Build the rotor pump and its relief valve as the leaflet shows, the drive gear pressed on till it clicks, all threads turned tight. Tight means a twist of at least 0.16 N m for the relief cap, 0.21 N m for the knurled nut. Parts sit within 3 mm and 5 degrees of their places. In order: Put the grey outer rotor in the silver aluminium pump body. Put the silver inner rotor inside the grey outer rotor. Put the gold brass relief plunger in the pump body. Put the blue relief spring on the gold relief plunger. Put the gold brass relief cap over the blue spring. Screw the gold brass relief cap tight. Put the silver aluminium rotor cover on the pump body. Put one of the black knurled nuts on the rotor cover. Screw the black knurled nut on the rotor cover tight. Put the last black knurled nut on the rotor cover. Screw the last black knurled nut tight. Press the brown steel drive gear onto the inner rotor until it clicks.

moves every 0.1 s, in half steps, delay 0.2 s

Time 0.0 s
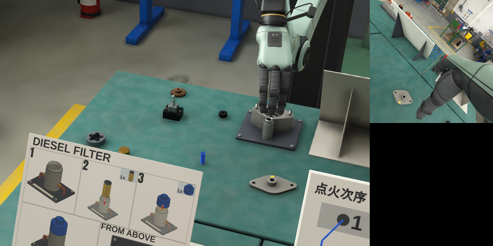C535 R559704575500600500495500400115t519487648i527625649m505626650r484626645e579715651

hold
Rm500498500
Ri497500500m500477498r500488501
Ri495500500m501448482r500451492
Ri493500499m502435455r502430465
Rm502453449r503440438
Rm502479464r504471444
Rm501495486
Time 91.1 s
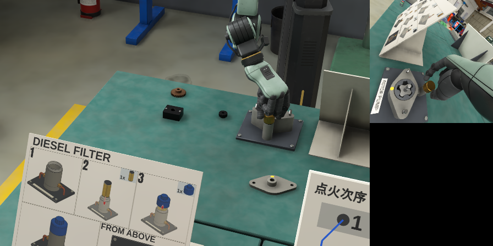C535 R566754626500600500567500426003t501540648i539569649m508554584r487551575e553730723

Rt513508500i494492497
Rt513508498i493492496
Rt514509498i492492496
Rt515510497i492491496
Rt515511497i493490496
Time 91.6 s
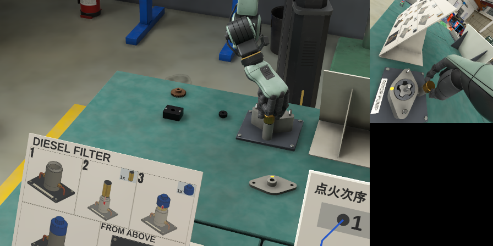C535 R566754626500600500567500426007t506537649i534572650m508554584r487551575e553730723

Rt514513496i493489496
Rt512514496
Rt510515496i497487496
Rt503498499i498503499
Rt501495500i499505500
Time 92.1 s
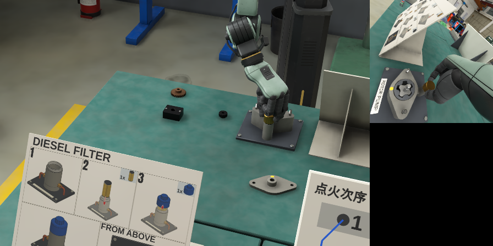C535 R566754626500600500567500426014t518532649i522577650m508554584r487551575e553730723

Rt498496500i501505500
Rt492499500i508501500
R500500500t485504500i515496500
Rt482509500i517492500
Rt487510500i511491500
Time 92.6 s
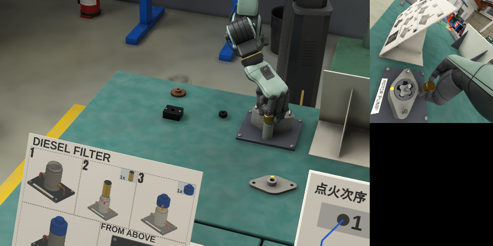C535 R566754626500600500567500426019t512529649i529581650m508554584r487551575e553730723

Rt497511499i502490499
Rt507513499i495487497
Rt511513498i492486496
Rt513508500i494491498
Ri494492497
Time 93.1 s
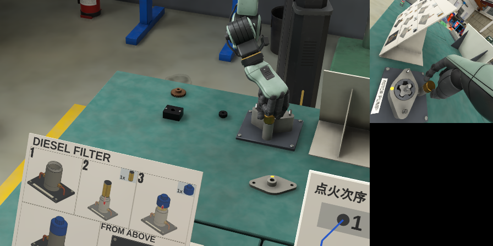C535 R566754626500600500567500426002t501541649i538569649m508554584r487551575e553730723

Rt513507499i493492496
Rt514508498i493492496
Rt514509497i492491496
Rt514511497i492491496
Rt514512496i493490496
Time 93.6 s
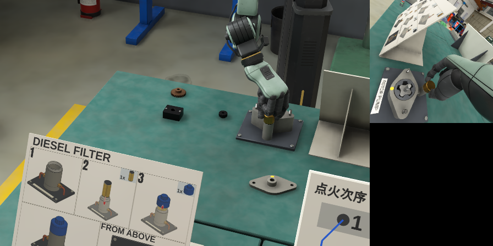C535 R566754626500600500567500426008t507536649i533573650m508554584r487551575e553730723

Rt513513496i494488496
Rt511514496
Rt504499500i497501500
Rt501496500i499504500
Ri500505500
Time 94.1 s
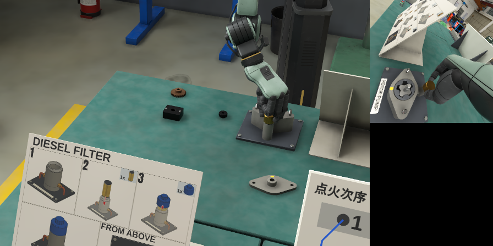C535 R566754625500600500567500426014t519532649i521578650m508554584r487551575e553730723

Rt495498499i506503499
Rt487502500i512498500
Rt482507500i517493500
Rt484509500i514491500
R500500500t494510499i507491499
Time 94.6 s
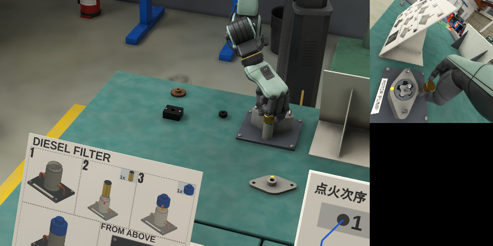C535 R566754626500600500567500426017t507531649i533579650m508554584r487551575e553730723

Rt504512499i497489498
Rt511514499i493486497
Rt513509500i493490497
hold
Rt512508499i493492497
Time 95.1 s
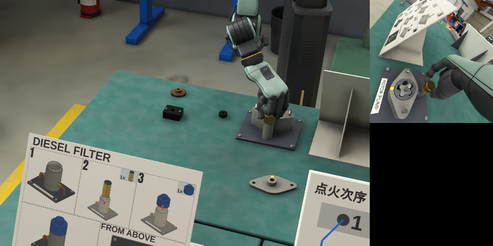C535 R566754626500600500567500426002t502540648i538569650m508554584r487551575e553730723

Rt513508498i493492496
Rt514509497i492492496
Rt514510497i492491496
Rt514512497i492490496
Rt513513496i493489496
